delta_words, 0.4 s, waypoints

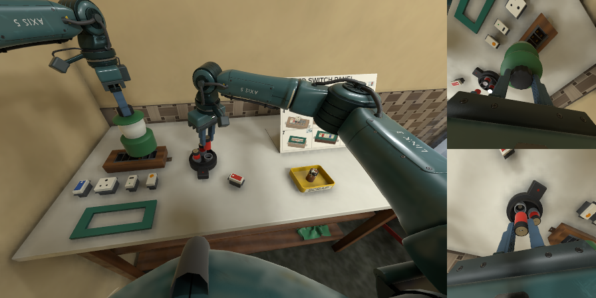R -58 325 420, -10 99 10, -69 0 -72, 25. L -300 215 431, 0 100 0, -58 0 81, 41. Base. Head -9 41. Camera 1250, 0 66 75, 100 0 0

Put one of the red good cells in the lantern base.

R left 2 down 23 away 3 ccw 1 close 6 L up 1 cw 1 close 8 B501500500 E501500
